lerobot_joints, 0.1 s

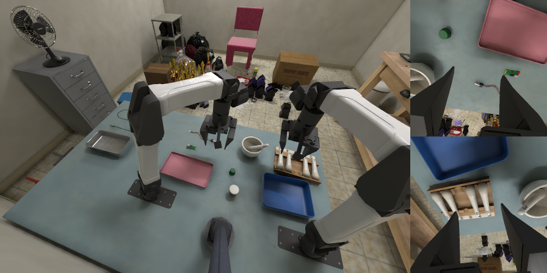R joints 22 8 88 82 97 26, 314 -196 154, 7 -10 -99, 7 99 -9, 69. L joints 39 14 82 86 90 42, 268 92 152, -3 2 -100, -4 100 2, 75. Camera -87 23 641, 61 19 -77, 30 -95 0
{"right_j1.pos": 22.3, "right_j2.pos": 8.2, "right_j3.pos": 87.8, "right_j4.pos": 82.4, "right_j5.pos": 96.6, "right_j6.pos": 25.8, "right_grip.pos": 92, "left_j1.pos": 39.2, "left_j2.pos": 13.9, "left_j3.pos": 82.1, "left_j4.pos": 85.7, "left_j5.pos": 89.8, "left_j6.pos": 41.6, "left_grip.pos": 100}

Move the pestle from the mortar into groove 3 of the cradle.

{"right_j1.pos": 27.6, "right_j2.pos": 9.0, "right_j3.pos": 86.9, "right_j4.pos": 80.9, "right_j5.pos": 100.9, "right_j6.pos": 36.7, "right_grip.pos": 84, "left_j1.pos": 33.2, "left_j2.pos": 8.7, "left_j3.pos": 88.1, "left_j4.pos": 84.8, "left_j5.pos": 89.8, "left_j6.pos": 36.5, "left_grip.pos": 100}
